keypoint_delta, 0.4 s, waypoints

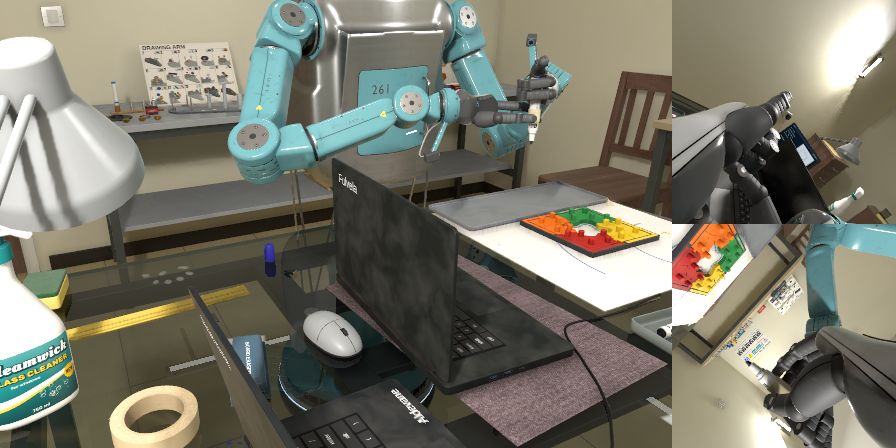R 349 185 980, 85 0 -53, 53 0 85, 20, tips 16 29 124, 24 63 125, 6 64 126. L 288 136 961, -92 4 -38, -39 0 92, 0, tips 64 -95 80, 23 -43 59, 5 -42 55. Base. Camera 469, 0 37 93, 100 1 0

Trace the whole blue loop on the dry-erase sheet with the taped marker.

R500500500491500486508500514t500492500i500509500m500509499 L500500500500500500500500500t500499500i500497497m500497497 B500500500
